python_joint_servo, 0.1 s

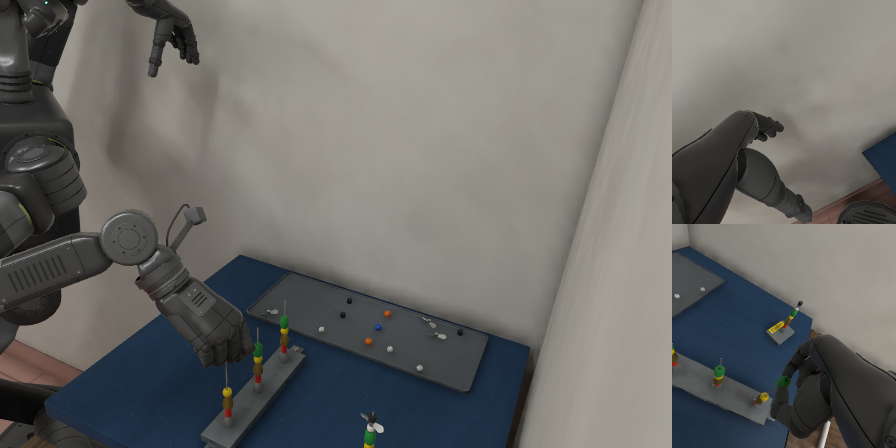R joints 108 138 -87 130 -113 75 -125, 190 -586 155, 15 9 -98, 51 -86 0, 3, tips 18 33 106, 18 58 108, 7 45 65, -10 42 58, -22 41 53. L joints 161 -11 -92 72 119 -115 104, 298 -96 469, 1 10 -99, -85 -52 -6, 96, tips 15 12 123, 21 -106 124, 4 -106 125, -13 -107 122, -28 -104 102. Torso joints 242. Base. Camera -30 -1172 693, 50 74 -45, 84 -54 6
right.servo_j([1.887, 2.409, -1.522, 2.269, -1.978, 1.304, -2.190])
right.gripper.move(0.003)
right.move_thumb(0.018, 0.033, 0.106)
right.move_index(0.018, 0.058, 0.108)
right.move_middle(0.007, 0.045, 0.065)
right.move_ring(-0.010, 0.042, 0.058)
right.move_little(-0.022, 0.041, 0.053)
left.servo_j([2.804, -0.185, -1.610, 1.255, 2.068, -2.009, 1.823])
left.gripper.move(0.096)
left.move_thumb(0.015, 0.012, 0.123)
left.move_index(0.021, -0.106, 0.124)
left.move_middle(0.004, -0.106, 0.125)
left.move_ring(-0.013, -0.107, 0.122)
left.move_little(-0.028, -0.104, 0.102)
torso.move(0.242)
base.move(0.000, 0.000, 0.000)

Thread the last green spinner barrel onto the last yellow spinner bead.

right.servo_j([1.888, 2.410, -1.528, 2.267, -1.982, 1.298, -2.191])
right.gripper.move(0.000)
right.move_thumb(0.018, 0.036, 0.105)
right.move_index(0.019, 0.055, 0.107)
right.move_ring(-0.010, 0.041, 0.058)
right.move_little(-0.021, 0.041, 0.053)
